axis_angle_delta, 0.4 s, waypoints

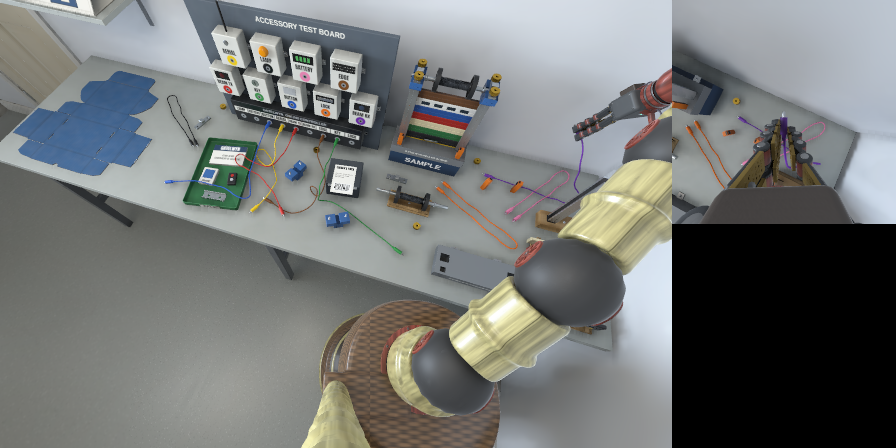R 691 -512 253, 31 7 -95, 21 -98 -1, 10. Base. Camera 40 188 910, 43 3 -90, 5 -100 0

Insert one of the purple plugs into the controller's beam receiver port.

position: -1.0 -4.5 6.3; rotation: 0.00 -0.28 -0.96 24.2; gripper: 0.0
base: 0.0 0.0 0.0
